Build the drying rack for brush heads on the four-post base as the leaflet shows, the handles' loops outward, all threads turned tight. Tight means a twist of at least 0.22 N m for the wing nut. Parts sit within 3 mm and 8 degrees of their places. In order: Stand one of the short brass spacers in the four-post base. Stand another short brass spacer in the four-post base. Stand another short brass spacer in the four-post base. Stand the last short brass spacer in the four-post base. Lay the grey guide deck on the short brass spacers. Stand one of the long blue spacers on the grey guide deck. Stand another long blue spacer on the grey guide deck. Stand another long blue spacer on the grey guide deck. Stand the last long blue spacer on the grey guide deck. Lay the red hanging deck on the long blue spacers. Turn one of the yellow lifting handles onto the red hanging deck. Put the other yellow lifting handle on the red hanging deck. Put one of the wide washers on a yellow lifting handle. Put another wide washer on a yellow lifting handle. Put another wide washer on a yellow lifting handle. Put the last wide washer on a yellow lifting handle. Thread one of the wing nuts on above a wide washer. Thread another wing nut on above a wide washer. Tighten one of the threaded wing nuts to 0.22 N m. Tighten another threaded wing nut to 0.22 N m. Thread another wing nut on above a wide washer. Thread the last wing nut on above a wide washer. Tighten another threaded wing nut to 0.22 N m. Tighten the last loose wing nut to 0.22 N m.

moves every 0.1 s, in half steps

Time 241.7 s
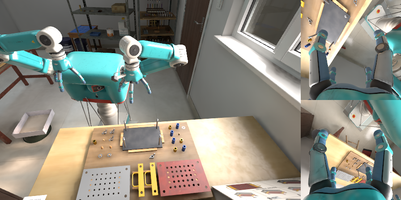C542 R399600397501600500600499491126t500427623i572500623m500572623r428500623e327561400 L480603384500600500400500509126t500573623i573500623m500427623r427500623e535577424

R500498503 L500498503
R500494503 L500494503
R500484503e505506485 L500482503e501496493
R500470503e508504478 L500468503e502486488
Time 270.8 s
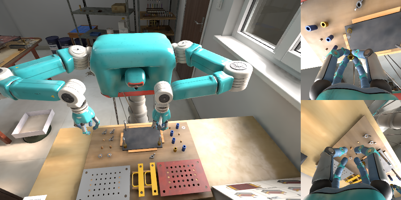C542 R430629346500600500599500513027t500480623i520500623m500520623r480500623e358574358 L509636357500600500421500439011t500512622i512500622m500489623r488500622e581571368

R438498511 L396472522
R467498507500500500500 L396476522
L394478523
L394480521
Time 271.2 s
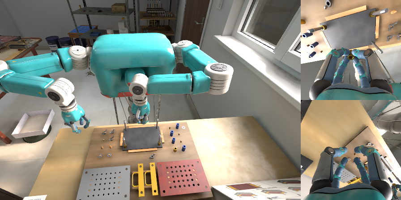C542 R421629347501600500599499513027t500480623i520500623m500520623r479500623e351572366 L487631362500600500421500439011t500512622i512500622m500489623r488500622e559569361

L400484522500500502500
L417492518
L437500513
L469502508
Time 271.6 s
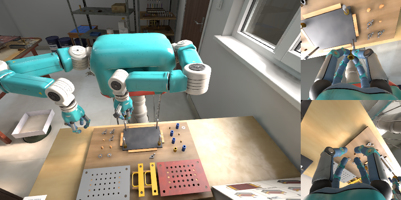C542 R421629347501600500599499513027t500480623i520500623m500520623r480500623e351572365 L468629366500600500421500439011t500512622i512500622m500489623r488500622e541569360

hold
hold
hold
L500510500
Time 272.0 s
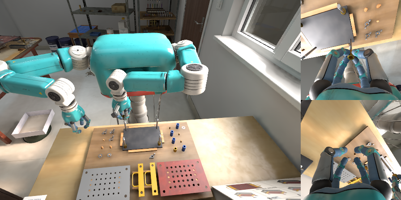C542 R422629347501600500599499513027t500480623i520500623m500520623r479500623e351572365 L467630366499600500421500439011t500512622i512500622m500489623r488500622e540569360

L500522500
L502524502
L502522502
L500538502
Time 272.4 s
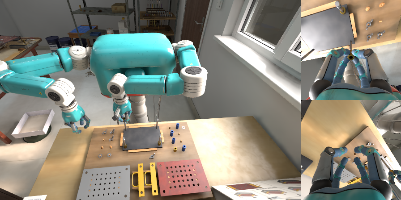C542 R422629347501600500599499513027t500480623i520500623m500520623r480500623e351572365 L467635366499600500421500439011t500512622i512500622m500489623r488500622e540572359

L500556502
L500568502
L500570502
L500556502
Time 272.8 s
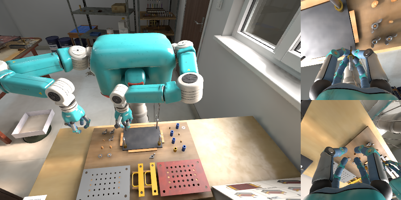C542 R422629347501600500599499513027t500480623i520500623m500520623r479500623e351572365 L467649366499600500421500439011t500512622i512500622m500489622r488500622e538580360

L500536502
L502516502
Li485501492r515501492
hold
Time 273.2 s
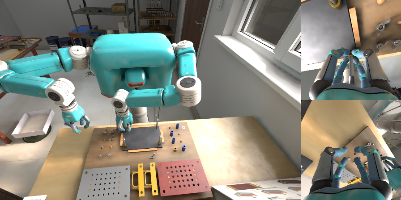C542 R422629347501600500599499513027t500480623i520500623m500520623r480500623e351572365 L467655366499600500421500439011t500512622i512500622m500489622r488500622e538583360

hold
R518504476498522500500t500491500i509500500m500509500r491500500 Lt500495498i492501496m500508496r508501496
R535514450498546500500t500484500i516500500m500516500r484500500 L500496502498500498500t500499500i499500500m500501500r501500500
R550520430500564500500t500485500 L500496500t500501500i501500500m500498500r498500500
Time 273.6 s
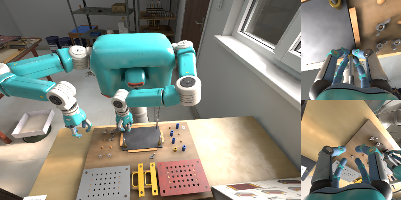C542 R425631342501600499600499496041t500472623i526500623m500526623r474500623e355574361 L467654366500600500421500439012t500513623i512500623m500488623r487500623e538583360

R558522419500576500500 L500490500500500500500t500503500i502500500m500497500r497500500
R561526416500582500500i505500500m500505500 L500464502t500504499i503500499m500497499r496500499
R563526414498582500500 L500432502t500506500i507500500m500494500r495500500
R561524414498580500500 L500406500t500504500i506500500m500494500r495500500
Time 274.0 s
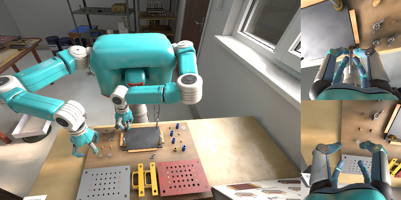C542 R438637323500600500581500441060t500463623i536500623m500536623r464500623e370581350 L467647366500600500421500439020t500517622i516500623m500484622r484500622e538579359

R561524414498580500500 L506396499t500503501r496500501
R563524414498582500500 L534412487
R560524418498578500500e593514473 L566438473
R550520430498566500500 L590464464i501500500
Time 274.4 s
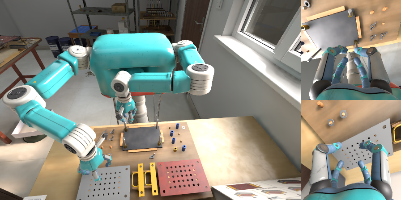C542 R452643305500600500533500406060t500463623i536500623m500536623r464500623e390586343 L475629363500600500421500439027t500520623i520500623m500480623r480500623e547568360

R538512447498552500500 L598486462
R520506473498528500500 L598502462
L601508460
L601514460
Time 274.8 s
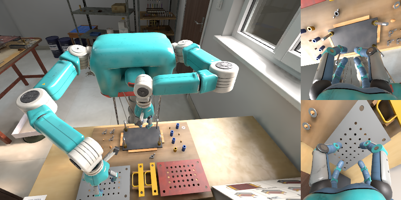C542 R457646297500600500509500400060t500463623i536500623m500536623r464500623e399587341 L496628354499600500421499439027t500520623i521500623m500480623r480500623e568568363

L599520460
L596526461
L594530461
L592540463
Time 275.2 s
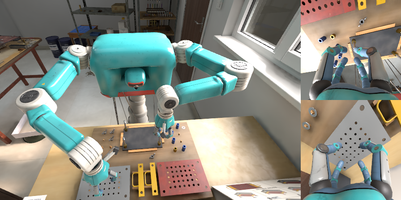C542 R457645297500600499510499400060t500463623i536500623m500536623r464500623e398587341 L517634344499600500421499439027t500520623i521500623m500480623r480500623e585572370

L585550468
L560554476
L534548487
L513528496
